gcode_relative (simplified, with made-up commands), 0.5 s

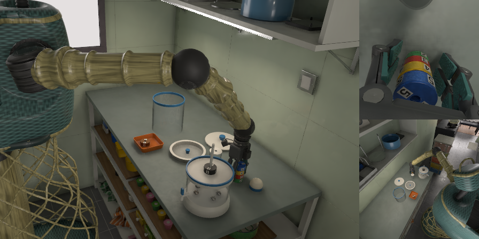R 832 -341 33, 0 0 -100, 91 40 0, 66. Base. Camera 162 -1319 884, 33 82 -47, 94 -33 7

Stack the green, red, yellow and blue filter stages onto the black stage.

G91 G1 X0.0 Y-0.3 Z-8.0 A0.0 B0.0 C0.0 S25.6
